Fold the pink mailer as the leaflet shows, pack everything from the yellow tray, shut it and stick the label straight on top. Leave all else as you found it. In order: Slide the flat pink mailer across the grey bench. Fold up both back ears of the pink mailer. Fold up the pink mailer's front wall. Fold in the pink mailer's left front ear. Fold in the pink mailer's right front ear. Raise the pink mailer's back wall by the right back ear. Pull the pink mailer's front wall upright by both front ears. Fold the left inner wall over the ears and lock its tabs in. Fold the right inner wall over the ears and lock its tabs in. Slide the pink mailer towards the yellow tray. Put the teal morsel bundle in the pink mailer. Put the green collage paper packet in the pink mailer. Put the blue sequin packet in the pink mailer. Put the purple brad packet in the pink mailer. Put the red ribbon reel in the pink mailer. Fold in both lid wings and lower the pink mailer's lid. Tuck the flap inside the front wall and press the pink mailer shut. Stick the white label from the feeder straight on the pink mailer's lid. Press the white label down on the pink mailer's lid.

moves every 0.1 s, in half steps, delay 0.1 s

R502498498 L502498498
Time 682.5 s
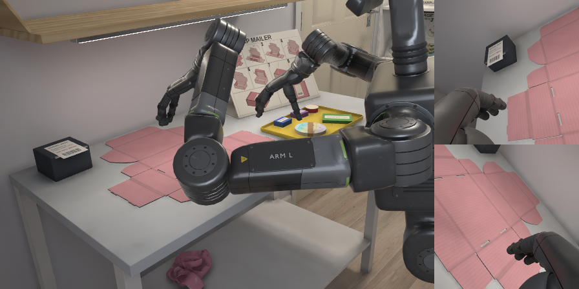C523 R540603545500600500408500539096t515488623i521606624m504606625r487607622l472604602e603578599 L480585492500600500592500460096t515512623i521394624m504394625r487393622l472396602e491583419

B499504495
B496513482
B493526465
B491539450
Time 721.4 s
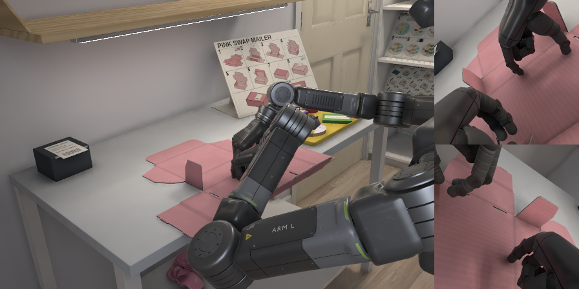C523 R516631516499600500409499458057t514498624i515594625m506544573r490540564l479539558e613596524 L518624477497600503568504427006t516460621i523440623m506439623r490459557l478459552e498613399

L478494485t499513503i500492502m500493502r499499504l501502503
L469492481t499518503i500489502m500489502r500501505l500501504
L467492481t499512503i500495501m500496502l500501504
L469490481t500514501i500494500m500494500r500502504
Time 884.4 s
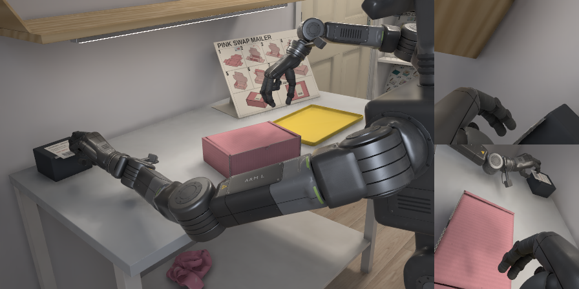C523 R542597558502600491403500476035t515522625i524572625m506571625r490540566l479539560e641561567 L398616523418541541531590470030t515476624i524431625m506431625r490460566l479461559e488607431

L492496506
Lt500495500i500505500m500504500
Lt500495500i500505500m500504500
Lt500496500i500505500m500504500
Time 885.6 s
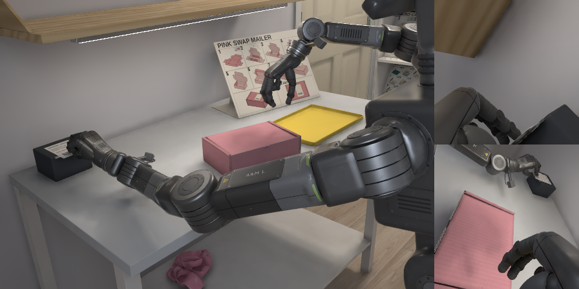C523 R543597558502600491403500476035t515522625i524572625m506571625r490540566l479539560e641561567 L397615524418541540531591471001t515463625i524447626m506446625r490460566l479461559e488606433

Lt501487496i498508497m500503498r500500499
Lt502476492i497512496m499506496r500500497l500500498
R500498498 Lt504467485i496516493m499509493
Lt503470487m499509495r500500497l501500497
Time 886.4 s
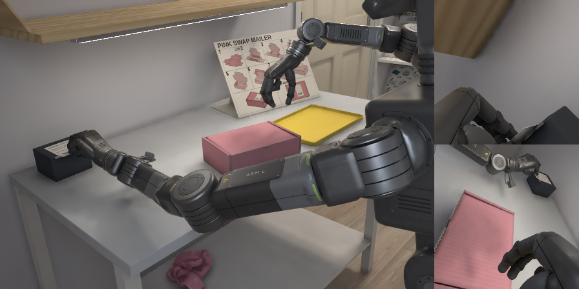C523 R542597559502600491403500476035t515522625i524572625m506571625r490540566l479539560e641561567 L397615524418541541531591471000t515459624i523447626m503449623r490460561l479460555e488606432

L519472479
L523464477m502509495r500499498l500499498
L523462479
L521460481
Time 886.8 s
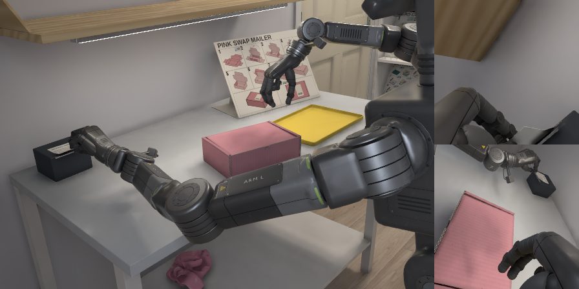C523 R542597558502600491403500476035t515522625i524572625m506571625r490540566l479539560e641561567 L401609520418541540531590470000t515459624i523450626m506448623r490460558l479460553e486606424

L519456479i496515494r500499499l500499499
L521450479
L525440477
L523442479r499499499l500499499e487476470
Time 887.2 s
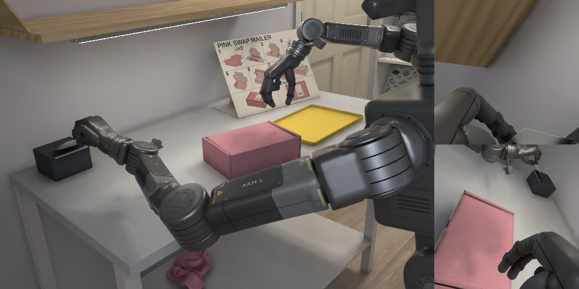C523 R542597558502600491403500476035t515522625i524572625m506571625r490540566l479539560e641561567 L405600516418541540531590470000t514459624i521450625m507448623r490459557l478459552e484604416

L514464488
hold
hold
hold
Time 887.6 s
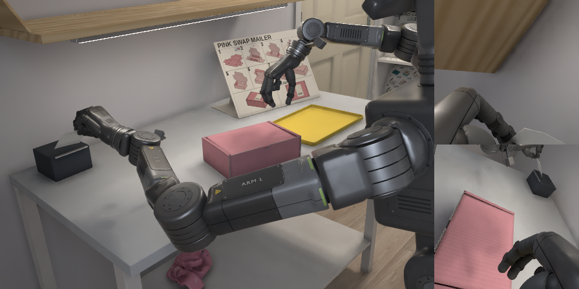C523 R542597558502600491403500476035t515522625i524572625m506571625r490540566l479539560e641561567 L407596515418541540531590470000t513459624i521450625m507448623r490458556l478458551e483602414

hold
hold
L502496498
L502494500
hold
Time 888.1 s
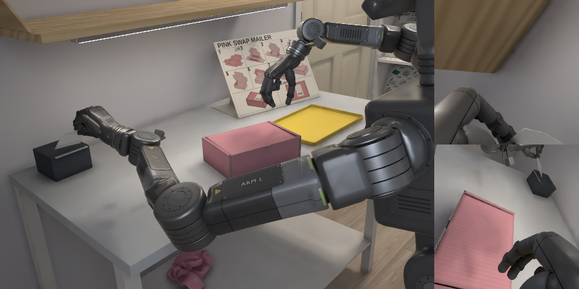C523 R542597558502600491403500476035t515522625i524572625m506571625r490540566l479539560e641561567 L407596515418541540531590470000t513459624i521450625m507448623r490458556l478458551e483602414

hold
hold
L516490501493496480500e498492504
L534482507487496460500m498511494r500499499e492474508
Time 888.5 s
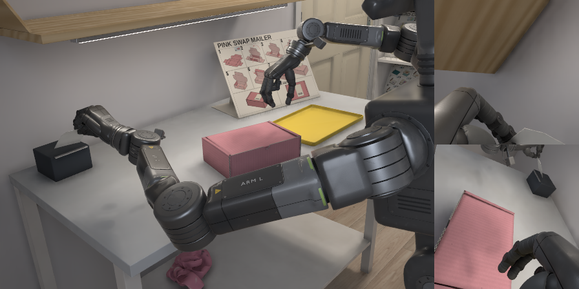C523 R542597558502600491403500476035t515522625i524572625m506571625r490540566l479539560e641561567 L407596515419542540532590470000t513459624i521450625m507448623r490458556l478458551e483601414

L548474512480496449500e488452514
L550476512478496445500e489438524
L552478512476496443500m502509495
L552480512476496441500
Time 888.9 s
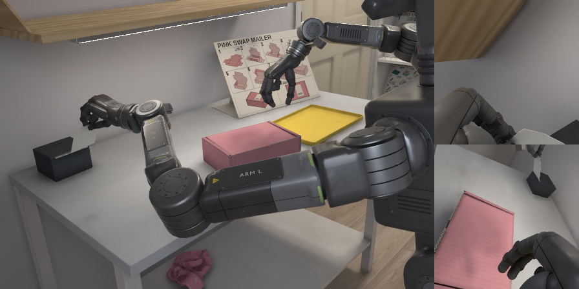C523 R542597558502600491403500476035t515522625i524572625m506571625r490540566l479539560e641561567 L416592517438572530561569462000t512459624i521450625m503449623r490457556l478458551e480591418

L552482512476496441500
L554480514478496441500m499511494
L568482514485500458500
L589484515495504480500
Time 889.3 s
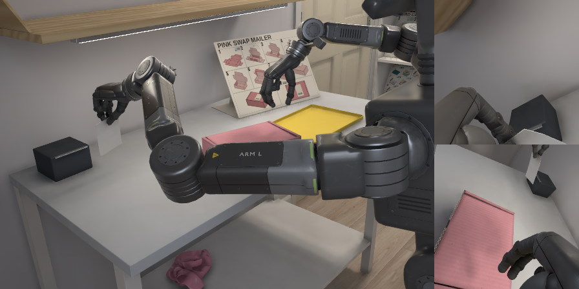C523 R542597559502600491403500476035t515522625i524572625m506571625r490540566l479539560e641561567 L428590519471594516583533456000t513459624i521450625m504448624r490457556l478458551e481581429

L607492515504508502500i499514494m503509495e498510494
L621494516513510518500e498522486
L627498518517512525500i498512495e500528488
L629498518519512527500t504473487i497508497m499513493e504528498
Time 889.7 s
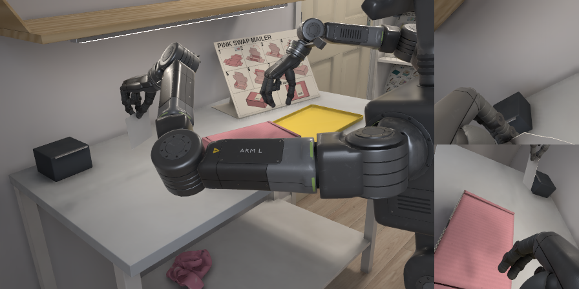C523 R542597558502600491403500476035t515522625i524572625m506571625r490540566l479539560e641561567 L450589523468592522579538452000t514459624i524453625m507447624r490457556l478458551e481585427

L629500518519512527500e506528512
L627500520519512527500m497514492e509526524
L629500520517512527500e513524536
L631498520517514527500e519522543
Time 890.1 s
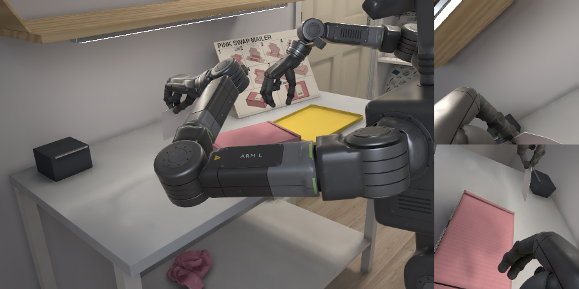C523 R542597559502600491403500476035t515522625i524572625m506571625r490540566l479539560e641561567 L474588528454581536566558453000t514459624i524451625m507447624r490457556l478458551e483590431

L629500518519514527500t505474488m499513493e524522551
L627504518519512527500e526522555
L615508516517512525500e530520557
L598508513513510522500i496510496m501511494e530516551
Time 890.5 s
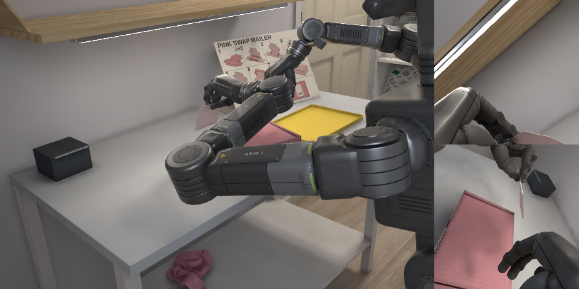C523 R543597559502600491403500476035t515522625i524572625m506571625r490540566l479539560e641561567 L500588533443566549549575456000t513459624i524451625m504448624r490457556l478458551e488594442

L586512511511508518500e529516547
L580512511511508518500e531514547
L582516511513508518500i497512495m499512493e533514547
L582516509513508518500e535514547
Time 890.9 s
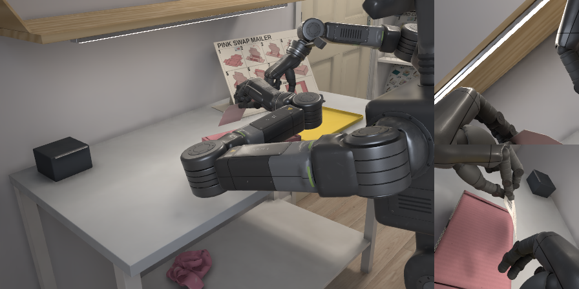C523 R543597559502600491403500476035t515522625i524572625m506571625r490540566l479539560e641561567 L517590536438553558535584459000t514459624i523450626m506448624r490457556l478458551e494597451

L558510506508506512500
L528504501
Lt506474488i496510496
L498498496500500500500
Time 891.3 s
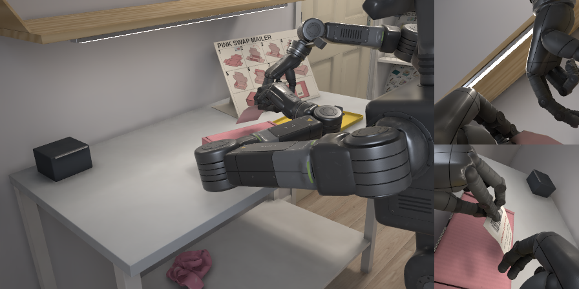C523 R543597559502600491403500476035t515522625i524572625m506571625r490540566l479539560e641561567 L527592538437546562528588463000t514459624i525451625m505448624r490457556l478458551e498598456

hold
L500500500500498500500t505477490m501508496
L498506504496492496500t505481492i498509497m501506497
L496512508494490492500t504483493i498507497m501505497
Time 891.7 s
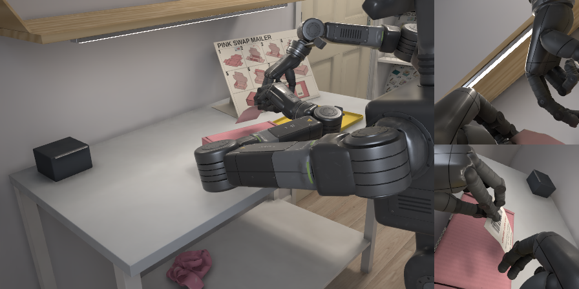C523 R542597559502600491403500476035t515522625i524572625m506571625r490540566l479539560e641561567 L527592538436546561528588463000t514459624i524450626m505448624r490457556l478458551e498598457

L496514504496492494500t504485495i498506498m500507496
L500514500t503487495i498504499m499508496
L500512496
L500514496t504488496m499507497
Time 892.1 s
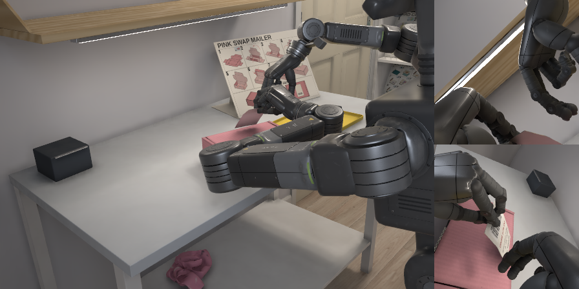C523 R543597559502600491403500476035t515522625i524572625m506571625r490540566l479539560e641561567 L526596539435550557533586462000t514459624i524450626m506447624r490457556l478458551e500600458

L504516490m500506498
L506516486e506524492
L507516482m500505497e506530490
L507518484t503488496e508532490
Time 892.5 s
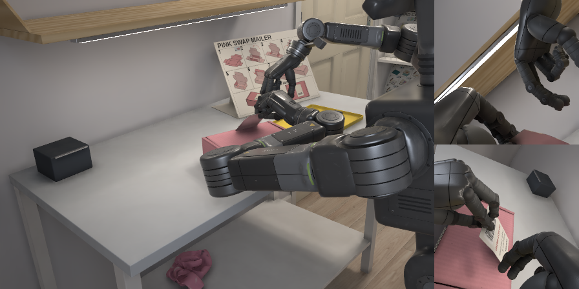C523 R543597559502600491403500476035t515522625i524572625m506571625r490540566l479539560e641561567 L527599538435550557533586462000t515460624i524450626m506448625r490457556l478458551e501605456

L507520484e508532490
L506520486e508532490
L506520486e508532488
L506520488e510532488
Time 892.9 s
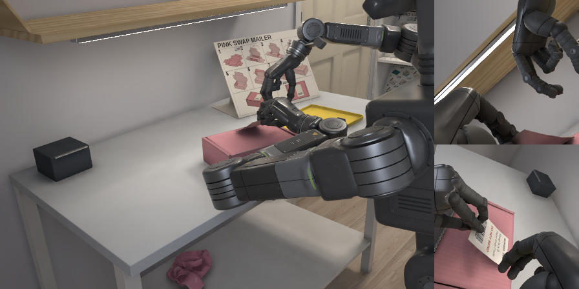C523 R543597559502600491403500476035t515522625i524572625m506571625r490540566l479539560e641561567 L528604535435550557533586462000t515460624i524450626m507447624r490457556l478458551e502611454

L506520488e510530486
L504522490e510530486
L504524490e510530486
L502520492e510528488
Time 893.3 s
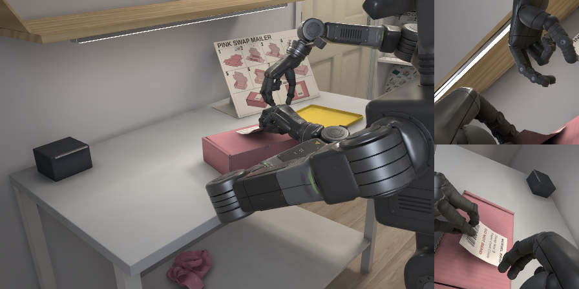C523 R543597559502600491403500476035t515522625i524572625m506571625r490540566l479539560e641561567 L529608533435550557533586462000t515460624i524450626m507447624r490457556l478458551e504617451

L502512494e506516492
hold
hold
hold
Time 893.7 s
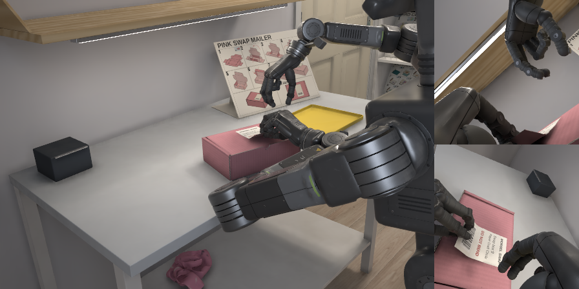C523 R543597559502600491403500476035t515522625i524572625m506571625r490540566l479539560e641561567 L530611533435550557533586462000t515460624i524450626m507447624r490457556l478458551e505619450

hold
hold
L498498496
Lt504489496i499504499
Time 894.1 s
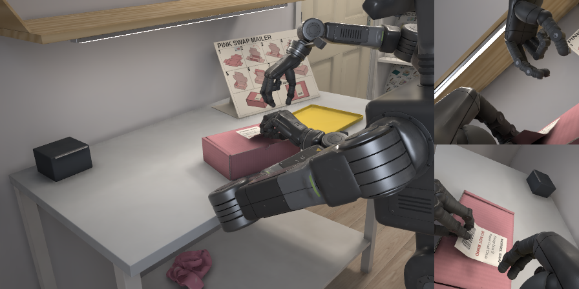C523 R543597559502600491403500476035t515522625i524572625m506571625r490540566l479539560e641561567 L530611533435550557533586462000t515460624i524450626m507447624r490457556l478458551e505619450

hold
hold
R452518486496490498500e446502500 Lm499506497
R403540473492480496500e390516497
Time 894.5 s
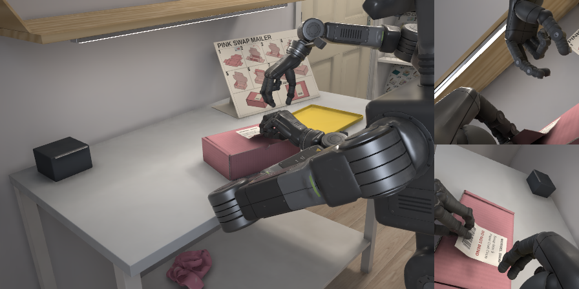C523 R542597559502600491403500476035t515522625i524572625m506571625r490540566l479539560e638561567 L529611532435550557533586462000t515459624i525449626m507447624r490457556l478458551e505619450

R375556464490476494500e356528489 L498500498
R383558468490478496500e365534478
R427542478494486498500e413528481
R472534489498494500500e464522491
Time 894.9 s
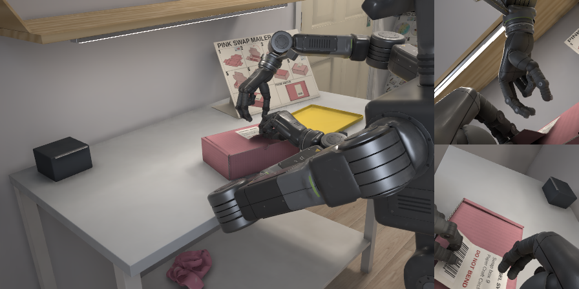C523 R519608552507599484408501461035t515522625i524572625m506571625r490540566l479539560e613566564 L529611533435550557533586462000t515459624i525449626m506447624r490457556l478458551e505619450

R498526498
R502524498
R506516490
R511512480
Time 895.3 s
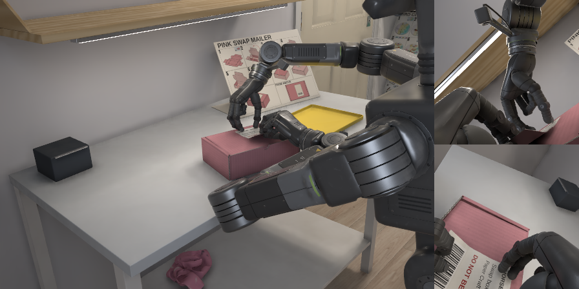C523 R518613551506599484408500460034t515522625i524572625m506570624r490540566l479539560e613568564 L529611532435550557533586462000t515459624i525449626m506447624r490457556l478458551e505619450

R517512473m500502502
R517512471t501499500m501503502
R517510471m501504502
R517510471m501505503
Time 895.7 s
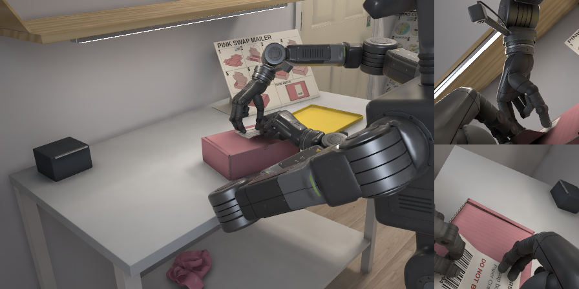C523 R520613547506599485408499460033t514523624i524572625m506569624r490540566l479539560e616568565 L529611532435550557533586462000t515459624i525449626m506447624r490457556l478458551e505619450

R517510469t501498500
R517510471m500505503 Lt503492498i499504499m499504498
R513510478 Lt501497499i500501499m500501499
Rt502499500m500505502 Lt500501500i500499500m500499500
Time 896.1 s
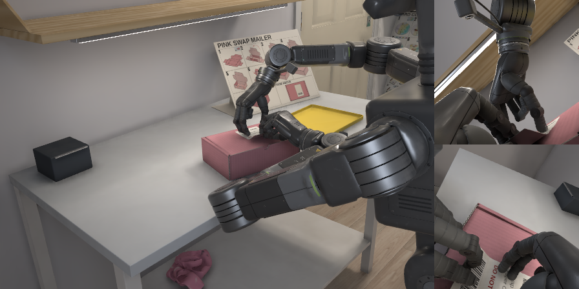C523 R522613543506599485408499460035t514522624i524572625m506571625r490540566l479539560e618568566 L529611533435550557533586462000t515460624i525450626m506447624r490457556l478458551e505619450

Li500497501
Rm501505503 Lt500501500i501495501m500498500
Lt500502500i501494501m500497500
Rm501506503 Lt500506500i501490501m500494500r500501501l500501501
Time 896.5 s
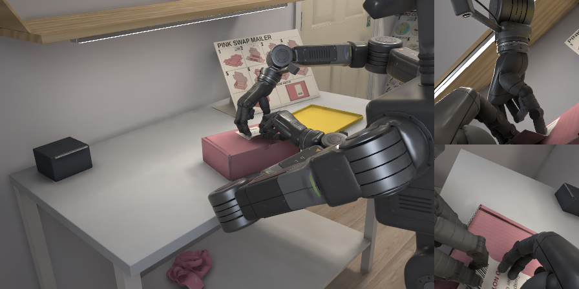C523 R523613543505599485408499460036t515521624i524572625m506571625r490540566l479539560e618568566 L529611532435550557533586462000t515462625i524449626m506446624r490457556l478458551e505619450

Rt500501500 Lt500508500i500490501m500494501r500501502
R504512494m501506503 Lt501508499i499494499r500500505l500501504
Rt499501500 Lt501506499i499496498r500501504l501503505
Rm501507503 Li500495498r500501507l501502506
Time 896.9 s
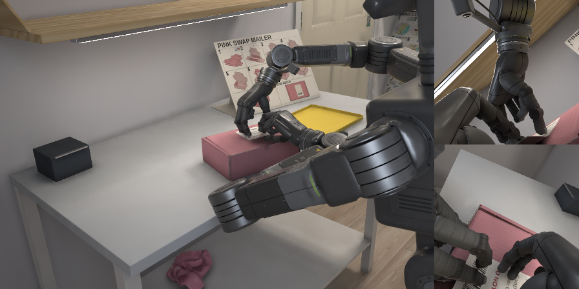C523 R523613543505599485408499460035t516522624i524572625m506571625r490540566l479539560e618568566 L529611533435550557533586462013t514470624i523444627m506440625r490458559l478459553e505619450

Lt501502500
Li501497500m500499500r500501504l500499503
Rm501508503 Lr500500502l501500502
L502498496t501501501
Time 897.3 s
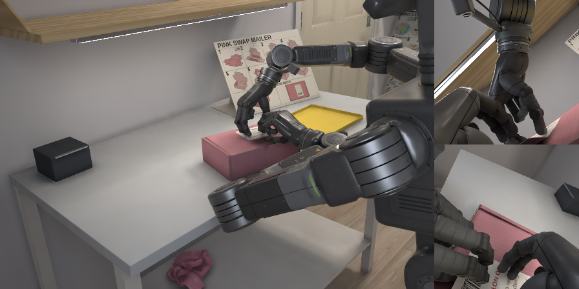C523 R523613543505599485408499460035t515522624i524572625m506571625r490540566l479539560e619568566 L529611533435550557533586462017t515471624i524439625m506439625r490460565l478461559e505619450

L506498490t501500501r500500501e504510498
L507498484e508520494
Rm501508504 L509498480e510524490
L511496480e512522490
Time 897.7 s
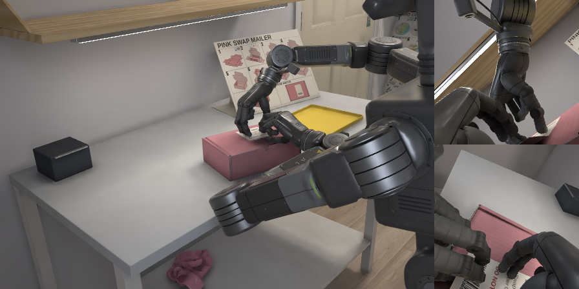C523 R523613542505599484408499460035t515522624i524572625m507572625r490540566l479539560e618568566 L530611531435550557533586462016t516469624i524439625m506438625r490460566l479461560e506622449

Rm500508504 L515488476t499500500e516524490
L513478474t499504500i500496500m500496500e520530489
Rm499507502 L513466470t499507500i500492500m500492500e526536489
L519458461t499505500e536542491
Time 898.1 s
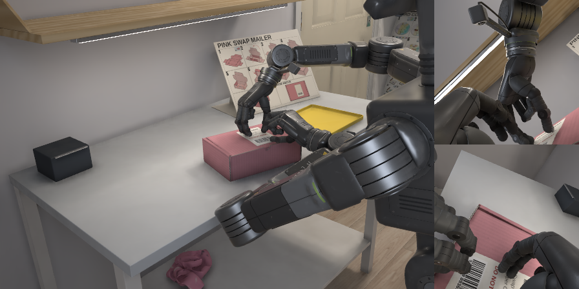C523 R523613542505599484408498460036t515522624i524572625m507572626r490540566l479539560e618568566 L533607526435550557533586462023t515473625i524435625m506435625r490460566l479461560e509628446

L525450453t500503500e544542495
Rm499507503 L524450451e548540498
L515466466e534526501
Rm499506503
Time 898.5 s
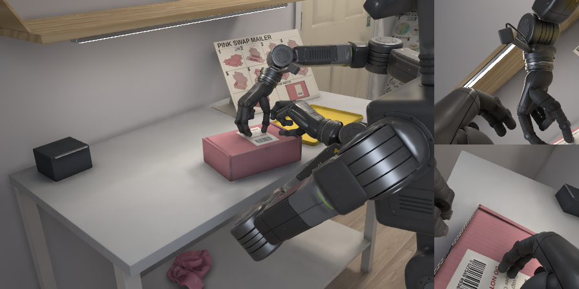C523 R523613542505599484408499460036t515522624i524572625m507573625r490540566l479539560e618568566 L538599517435550557533586461030t515475624i524431625m506431625r490460566l479461560e518635446

Rm499506503
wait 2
L500498498
R504512498 L496496496500498500500t500503500i500498500m500498500
R514512494e508494502 L473486483500494500500t500508500i500492500m500492500e505512484
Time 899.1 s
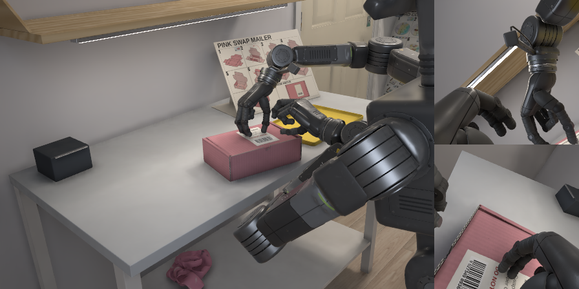C523 R523613542505599484408499460035t515522624i524572625m506572625r490540566l479539560e618568566 L538598517435550557533586462030t515476624i524431625m506430625r490460566l479461560e518635446

R526512487 L449474470500488500500t500510500i500490500m500490500e499514474
R533512481 L433468460500486500500e483504471
R535514477m500502501 L431468458502486500500m500497500e469490477
R535514475m501499501 L431468458502484500500e463486479
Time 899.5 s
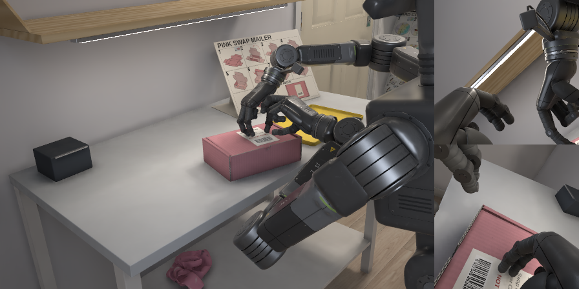C523 R527612540505599485408498460038t515522624i524572625m505578627r490540566l479539560e623566567 L527594511431550552536586464049t515485624i524421625m506421625r490460566l479461560e515636441

R533512473m501497500 L433468458500484500500e467486479
R529512469m501495500 L433466458500484500500e485500476
R527512467m501495500 L437468460500486500500e503514476
R525510467m501493500 L459480475500490500500e509516484
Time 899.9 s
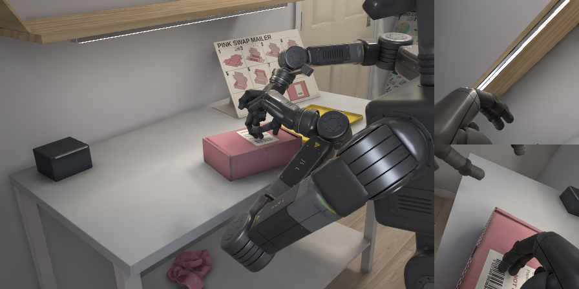C523 R532613536505599485408498460038t515522624i524572625m506578626r490540566l479539560e627566567 L513588503426550545540586468050t515486624i524420625m506421625r490460566l479461560e512636436

R525506471m501494500 L484490489e506508494
R519490481
R514472492t500497500i500503500m500502501
R514452504500504498500t500492500i500508500m500508500
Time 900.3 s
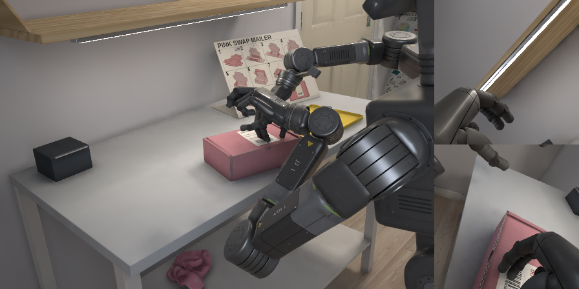C523 R536612531507599484408500460035t515522624i524572625m507570626r490540566l479539560e629564567 L510586500425551542541586469050t515486624i524420625m506421625r490460566l479461560e513637436

R524442513502508500500m500509499
R541436527504512502500m500506499
R555434538506516502500e566472496
R561434544508518502500e572474494
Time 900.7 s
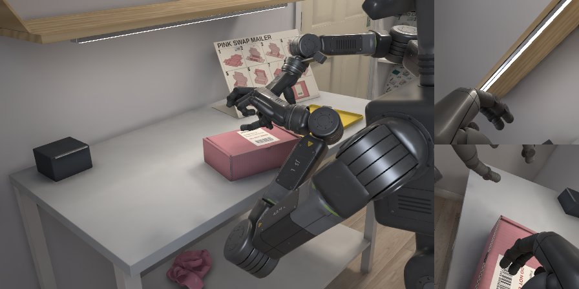C523 R541601535505599486406500466050t515514624i524579625m507579625r490540566l479539560e639559567 L510586500425550542541586470050t515486624i524420625m506421625r490460566l479461560e513637436

R563434544508518500500e570476488
R561436542506518500500e566480488 L500500498
R557436540506518502500e560488488
R539458525504512502500e536492491
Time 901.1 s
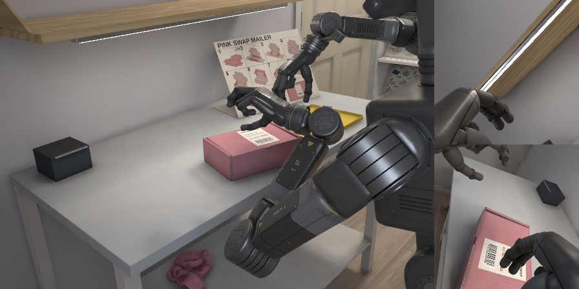C523 R554588545502599490402500478051t515514624i524579625m507579625r490540566l479539560e653555565 L510586501425550542541586470050t515486624i524420625m506421625r490460566l479461560e513636435

Re514496496
hold
hold
hold
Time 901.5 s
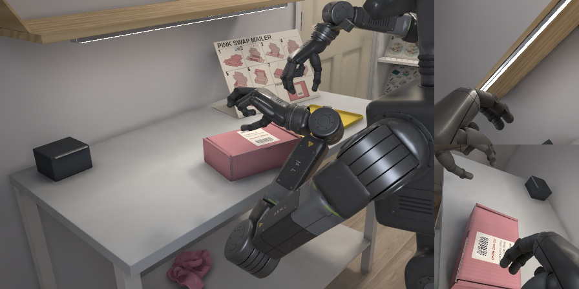C523 R557585547501600491402500482051t515514624i524579625m507579625r490540566l479539560e655555564 L510586501425550542541586469050t515486624i524420625m506421625r490460566l479461560e512637436

hold
hold
hold
L500500498
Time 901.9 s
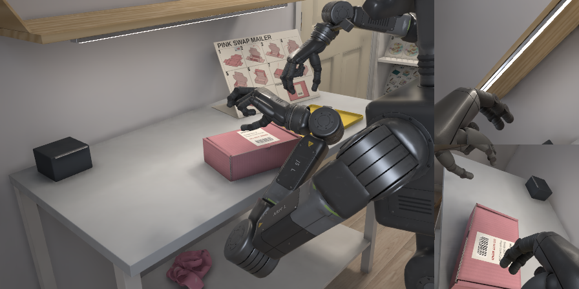C523 R557585547501600491402500482051t515514624i524579625m507579625r490540566l479539560e655555564 L510586501425550542541586470050t515486624i524420625m506421625r490460566l479461560e513637436

hold
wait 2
R470522499498494498500t500506500i500495500m500495500
R438546500496486498500
R418562501494482496500i500495500m500495500
